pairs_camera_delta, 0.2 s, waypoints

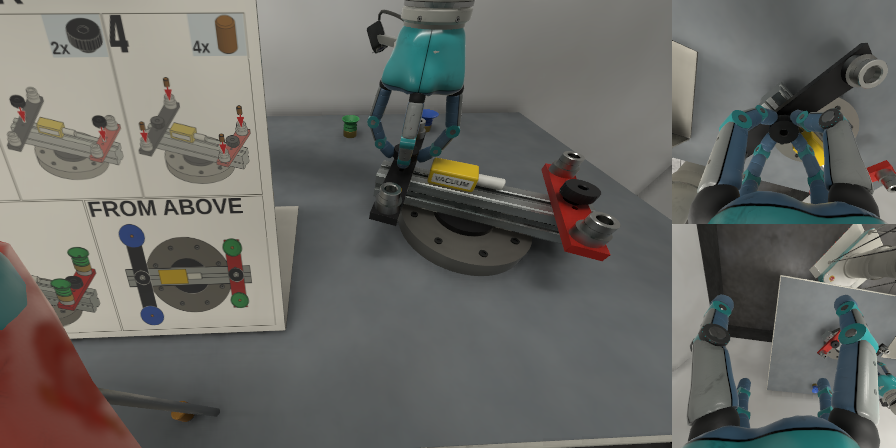R 489 -135 -9, 0 70 71, -83 -40 39, 126, tips 0 -73 123, 72 0 123, 0 72 123, -72 0 123. L 90 -93 313, 0 70 71, 30 -68 67, 25, tips 0 19 122, 19 0 122, 0 -20 122, -20 0 122. Base. Head 34 46. Camera 259, 0 -70 -72

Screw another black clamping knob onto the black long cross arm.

R: position x=+0 y=+0 z=+0 rotation rx=+0.1 ry=+0.0 rz=+0.0 ring ring_x=+0 ring_y=+0 ring_z=+0 | L: position x=-1 y=+1 z=+1 rotation rx=+0.5 ry=+19.2 rz=+19.7 grip=-15 thumb thumb_x=+0 thumb_y=-18 thumb_z=-10 index index_x=-26 index_y=+2 index_z=-15 middle middle_x=-2 middle_y=+26 middle_z=-15 ring ring_x=+26 ring_y=+2 ring_z=-15 | head pan=-0.1 tilt=+0.0
